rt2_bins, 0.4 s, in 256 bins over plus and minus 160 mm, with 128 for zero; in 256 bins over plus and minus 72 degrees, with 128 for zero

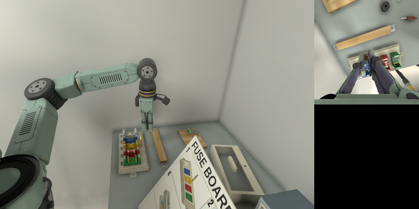R 655 159 113, 1 0 -100, -68 -73 -1, 9. Base. Camera 336 -334 524, 53 71 -46, 81 -59 2

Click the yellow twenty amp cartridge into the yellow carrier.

0 79 140 118 128 127 156 255 128 128 128
